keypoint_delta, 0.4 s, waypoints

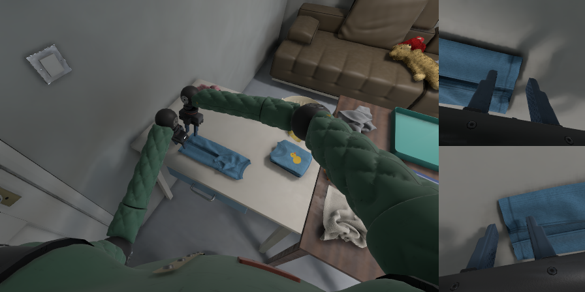R -142 756 644, -8 99 -15, 88 0 -48, 39. L -188 755 564, 9 98 15, -87 0 49, 41. Base. Head 6 53. Camera 1562, 0 81 59, 100 0 0

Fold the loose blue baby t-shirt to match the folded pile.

R489530503513503492513496492 L495530506511504493511497494 B500500500
